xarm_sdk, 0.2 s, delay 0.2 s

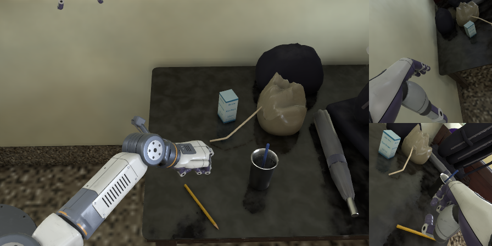R 721 -261 110, 19 6 -98, 98 5 20, 10, tips 17 30 106, 18 65 107, 7 44 73, -10 40 65, -21 39 59. L 567 263 358, 0 0 -100, -100 0 0, 96, tips 15 12 123, 21 -106 124, 4 -106 125, -13 -107 122, -28 -104 102. Base. Camera 469 -803 868, 27 66 -70, 93 -37 0
right.set_servo_cartesian([721.3, -260.8, 109.8, 168.7, -2.6, 93.7])
right.set_gripper_position(86)
right.move_thumb(17.0, 29.6, 106.2)
right.move_index(17.5, 64.9, 107.5)
right.move_middle(6.6, 43.6, 72.7)
right.move_ring(-10.0, 39.9, 64.7)
right.move_little(-21.3, 38.9, 58.7)
left.set_servo_cartesian([566.9, 262.9, 358.3, 180.0, 0.0, -90.0])
left.set_gripper_position(850)
left.move_thumb(15.1, 12.0, 123.1)
left.move_index(21.1, -105.7, 124.2)
left.move_middle(4.0, -106.2, 125.3)
left.move_ring(-12.5, -106.9, 121.5)
left.move_little(-28.1, -104.4, 102.2)
base.move(0.0, 0.0, 0.0)

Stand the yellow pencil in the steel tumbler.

right.set_servo_cartesian([714.5, -260.6, 55.4, 176.5, 10.0, 97.9])
right.set_gripper_position(92)
right.move_thumb(17.0, 29.7, 106.6)
right.move_index(17.1, 65.5, 107.4)
right.move_middle(6.6, 43.7, 73.6)
right.move_ring(-10.1, 39.9, 65.9)
right.move_little(-20.9, 38.8, 58.8)
left.set_servo_cartesian([566.9, 263.1, 358.2, 180.0, 0.0, -90.0])
